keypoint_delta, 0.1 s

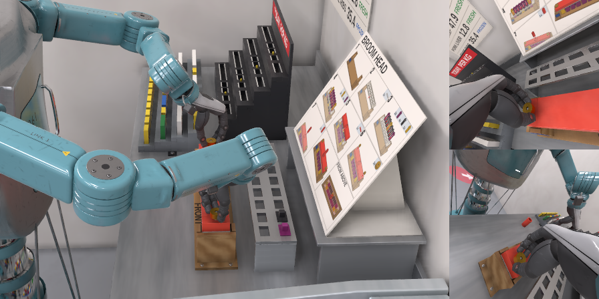R -5 775 1028, 0 100 0, -49 0 87, 21, tips 15 28 125, 24 63 125, 6 64 125. L -22 774 1314, 0 100 0, -80 0 -59, 20, tips 15 -28 125, 24 -64 126, 7 -63 126. Base. Camera 899, 1 52 85, 100 -2 0

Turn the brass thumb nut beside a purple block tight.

R500501501486499509515500487t500507498i499498500m500498500 L500500500509501516491500485t501492497i499504498m499504497 B500500500
